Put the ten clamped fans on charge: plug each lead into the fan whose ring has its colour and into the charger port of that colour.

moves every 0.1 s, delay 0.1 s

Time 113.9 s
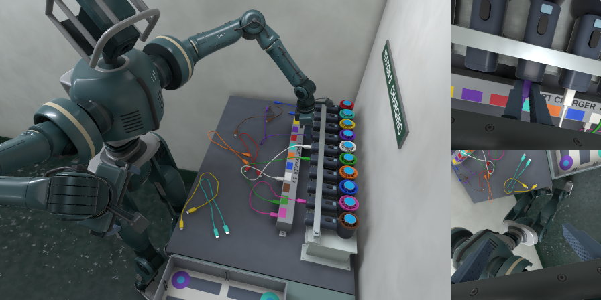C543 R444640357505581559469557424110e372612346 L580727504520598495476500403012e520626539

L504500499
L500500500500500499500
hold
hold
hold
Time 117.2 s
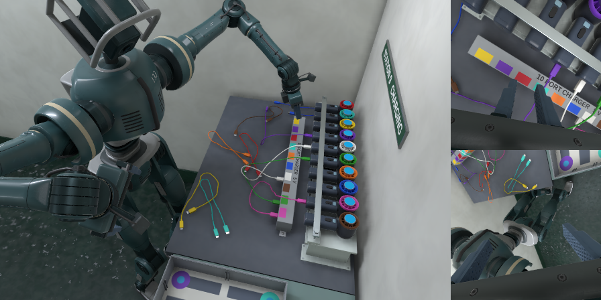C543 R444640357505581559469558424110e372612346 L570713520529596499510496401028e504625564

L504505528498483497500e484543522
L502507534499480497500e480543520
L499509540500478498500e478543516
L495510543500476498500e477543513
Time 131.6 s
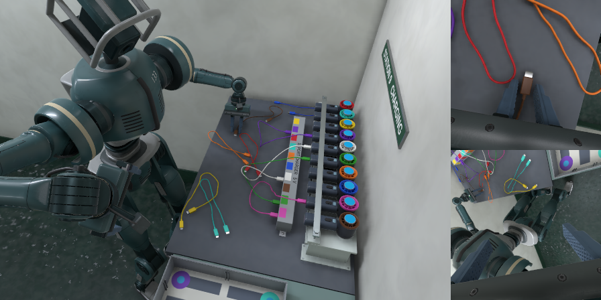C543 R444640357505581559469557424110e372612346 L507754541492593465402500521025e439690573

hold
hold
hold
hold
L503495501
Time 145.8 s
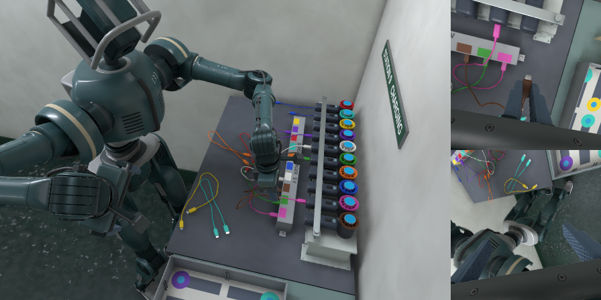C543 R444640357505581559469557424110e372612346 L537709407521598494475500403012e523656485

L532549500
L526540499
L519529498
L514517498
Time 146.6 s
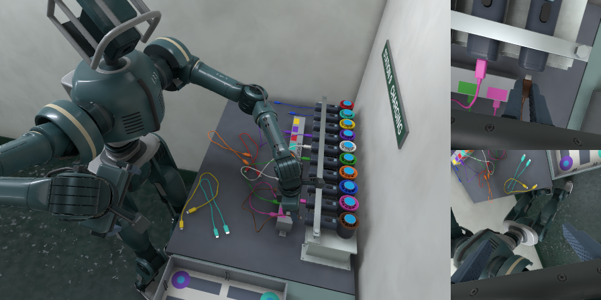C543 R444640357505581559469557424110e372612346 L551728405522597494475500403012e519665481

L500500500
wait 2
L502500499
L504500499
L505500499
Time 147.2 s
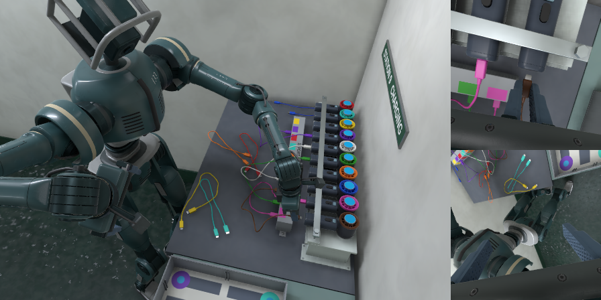C543 R444640357505581559469557424110e372612346 L551728405522597494475500403012e519665480

L505500499
L505500499
L506501499
L507501498
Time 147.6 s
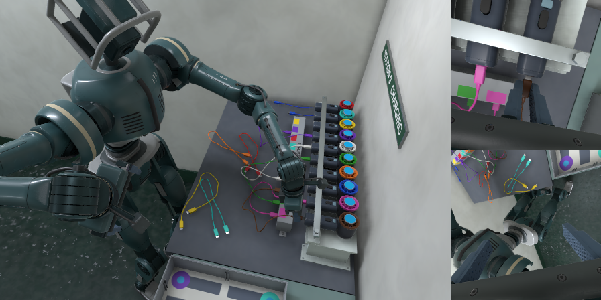C543 R444640357505581559469557424110e372612346 L553728405522597494475500403012e518665479

L509501498
L511501498499500498500
L511501498499500497500
L508501498
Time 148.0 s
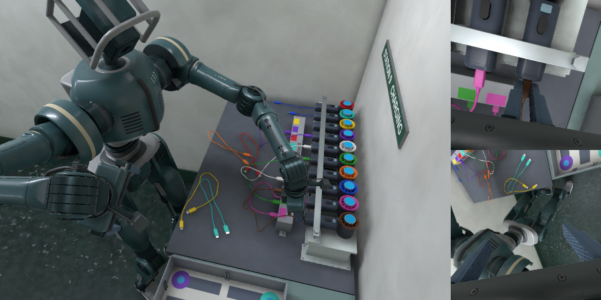C543 R444640357505581559469557424110e372612346 L555727404521598495475500403012e518664477

L509501498
hold
hold
L504501499499499499500
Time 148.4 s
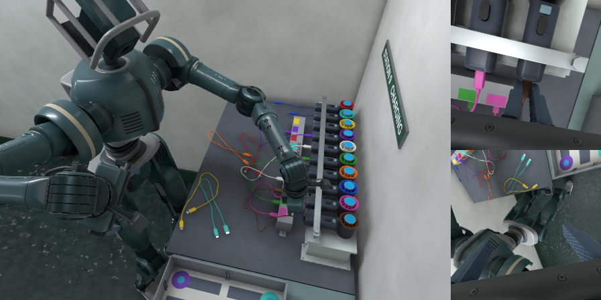C543 R444640357505581559469557424110e372612346 L555727404521598495475501403012e518664477

L500501500
L499501500
hold
hold
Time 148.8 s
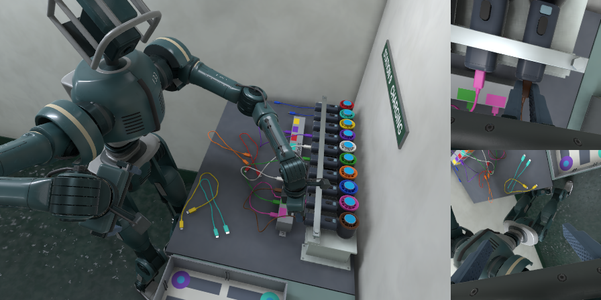C543 R445640357505581559469557424110e372612346 L555728404522597494475500403012e518665478

hold
L499500500500500501510
L499500500500500501507
hold
hold
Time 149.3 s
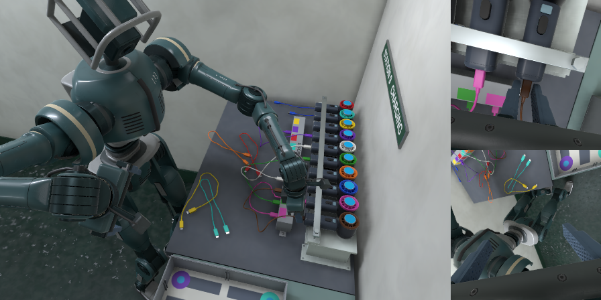C543 R444640357505581559469557424110e372612346 L554728404522597494475500403019e518665478

L500499501500500500496
L500492503
L498484508500501500500
L494483525500506500500
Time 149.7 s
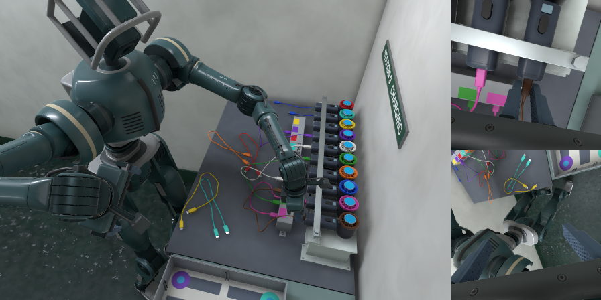C543 R444640357505581559469557424110e372612346 L554726405522597494475500403015e519664479

L490488543500512500500
L487495556501520501500e515498568
L484502560501527501500e509497572
L482505561501531501500e501498573
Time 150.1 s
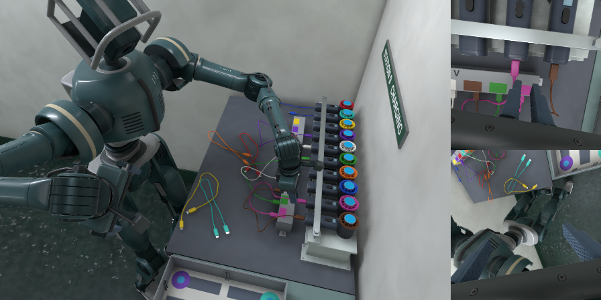C543 R445640357505581559469558424110e372612346 L550721424520597490454500411015e526662508

L482506562501533501500e494497571
L483505562501534501500e488494568
L482506563502534501500e483492563
L482506563502534501500e478490560
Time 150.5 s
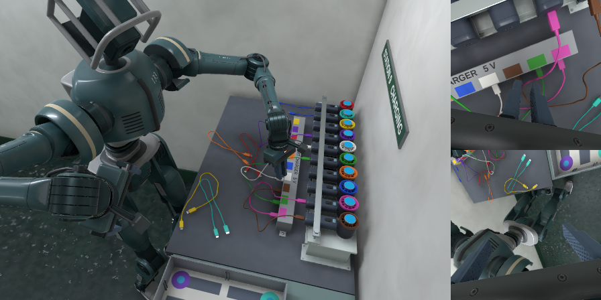C543 R444640357505580559469558424110e372612346 L543723451512598483418500443015e522660538

L481507563502533501500e473489557
L482508563502533501500e470487551
L482509562502533500500
L483516560501529500500
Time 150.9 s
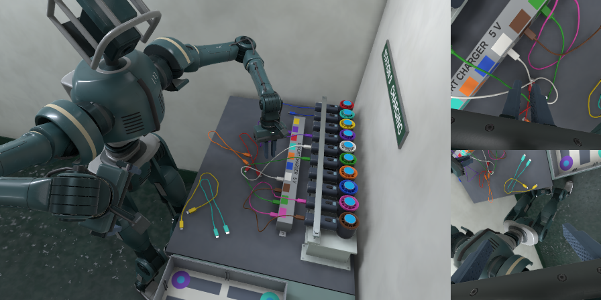C543 R444640357505581559469558424110e372612346 L536725475503598481401500484015e513656556

L484523556501525500500
L489533541501517500500
L494540524501508500500
L498534511
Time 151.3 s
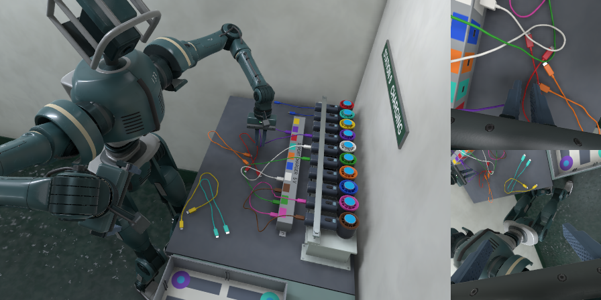C543 R444640357505581559469557424110e372612346 L529737499496598482402500521015e501652570

L500522503
L500510500
hold
hold
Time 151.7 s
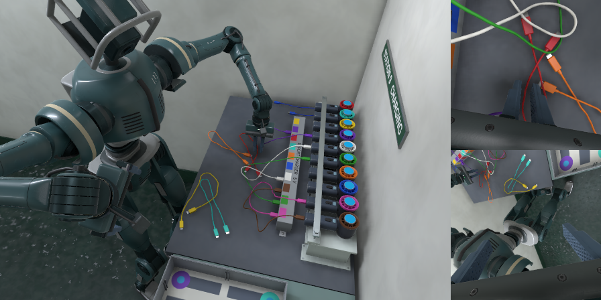C543 R444640357505581559469557424110e372612346 L529746501496598483402500522015e502654569

L500507501500500500497
L499515503
L498518503
L499517502
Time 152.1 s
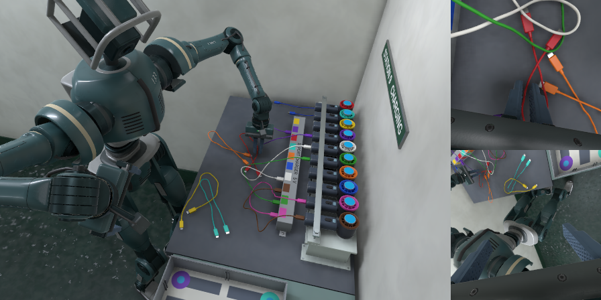C543 R444640357505581559469557424110e372612346 L529750502496598483402500522012e502656568

L500513500
L500508500500500500488
L500504500
hold
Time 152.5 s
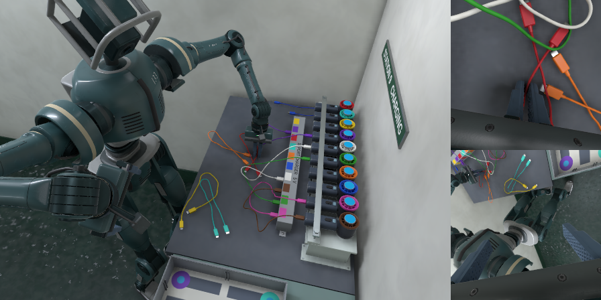C543 R444640357505581559469557424110e372612346 L529755502496598483402500522003e503657567

hold
hold
hold
L499498505
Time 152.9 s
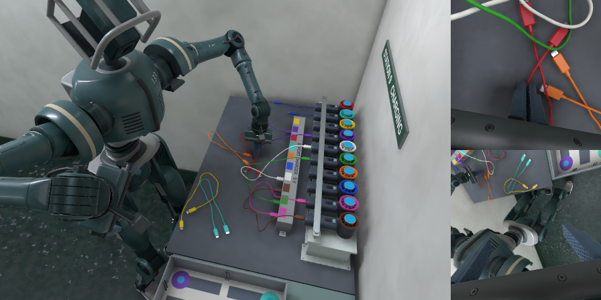C543 R444640357505581559469557424110e372612346 L528755502496598483402500522002e503657567

L498494511
L495487521
L491481530
L485474538500499500500
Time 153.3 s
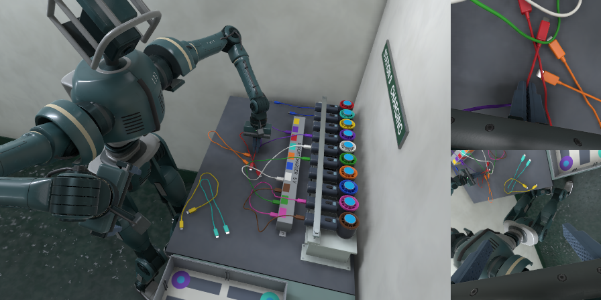C543 R444640357505581559469557424110e372612346 L526749511496598483402500522002e497651573

L481469543501496500500
L480467545501491501500e453467524
L481466545500486501500e446468521
L485465546499482500500
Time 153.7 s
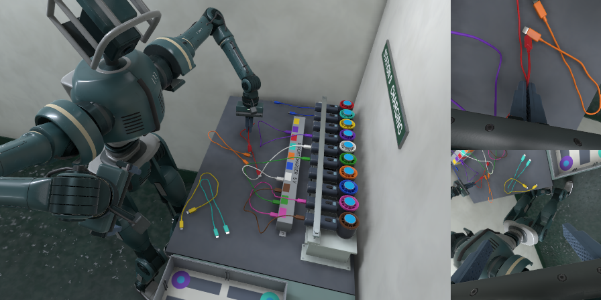C543 R444640357505581559469557424110e372612346 L519735530499599483400500509002e477637584

L489464547500479500500
L492464547500479501500
L494464548500479501500
L494464549500479500500
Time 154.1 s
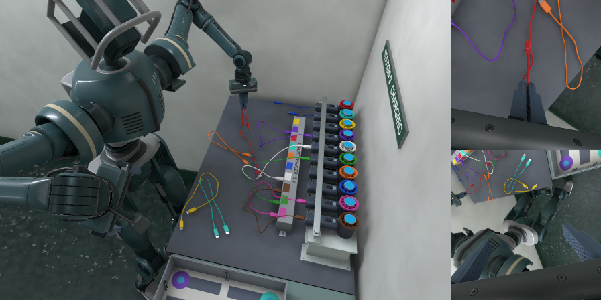C543 R444640357505581559469557424110e372613346 L515719551504598483403500477002e454626586

L494464549500479500500e459487495
L494464548500479500500e464491494
L497466547500479500500e474493494
L512475540500479500500
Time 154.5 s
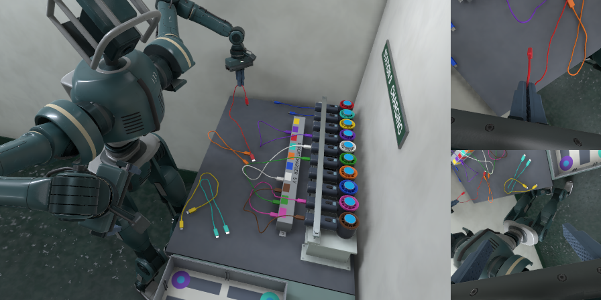C543 R444640357505581559469557424110e372612346 L513703572509598485415500448002e438621584

L529488529500479501500
L543506510500479501500
L550521492501479500500
L551529484501479499500
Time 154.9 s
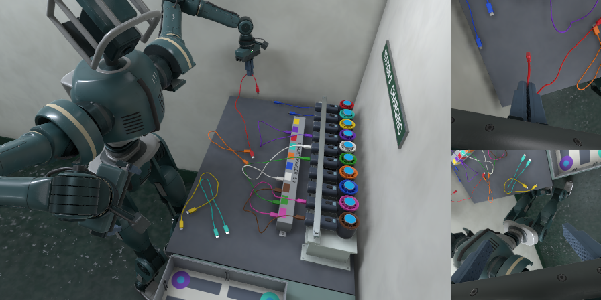C543 R444640357505581559469557424110e372612346 L530704577512599488435499424002e453623585

L547534484500480499500
L534544489500483499500
L517553494500487499500
L498557501500492500500
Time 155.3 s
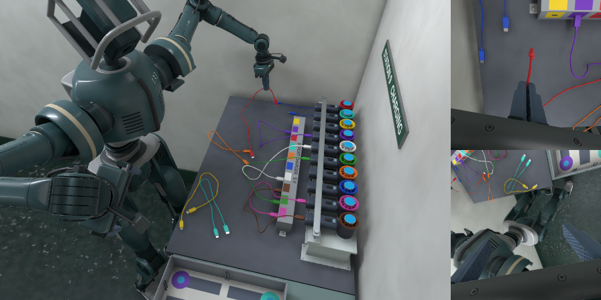C543 R445640357505581559469557424110e372612346 L544720572515599492455499411002e468628585

L485557506
L478553509
L476548509
L477538510
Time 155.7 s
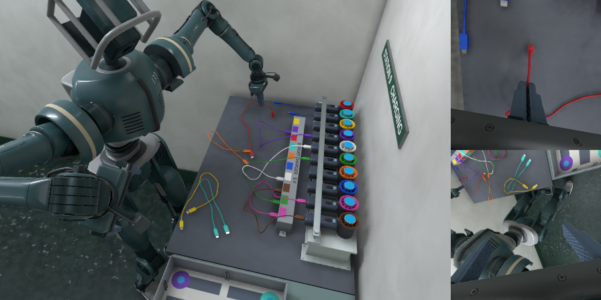C543 R444640357505581559469557424110e372612346 L537743575515599493460499408002e476634583

L479527509
L484515507
L489507504501500500521
L494503502
